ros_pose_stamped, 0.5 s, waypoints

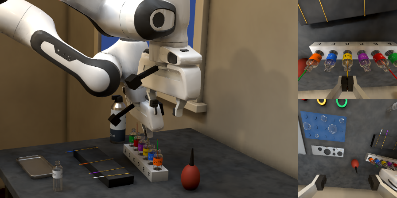R 607 -275 1106, 0 0 -100, 0 100 0, 80. L 727 -43 961, 21 -5 -98, 24 97 0, 1. Camera -81 -1177 1382, 56 79 -22, 82 -57 4
right_pose: {position: {x: 0.6070, y: -0.2753, z: 1.1058}, orientation: {x: 0.000, y: 1.000, z: 0.000, w: 0.000}}
right_gripper: {position: 0.0800}
left_pose: {position: {x: 0.7267, y: -0.0434, z: 0.9614}, orientation: {x: 0.122, y: 0.987, z: -0.012, w: 0.109}}
left_gripper: {position: 0.0014}

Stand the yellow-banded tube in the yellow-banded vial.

right_pose: {position: {x: 0.6068, y: -0.2753, z: 1.1059}, orientation: {x: 0.000, y: 1.000, z: 0.000, w: 0.000}}
left_pose: {position: {x: 0.7268, y: -0.0433, z: 0.9617}, orientation: {x: 0.121, y: 0.986, z: -0.014, w: 0.109}}
left_gripper: {position: 0.0224}
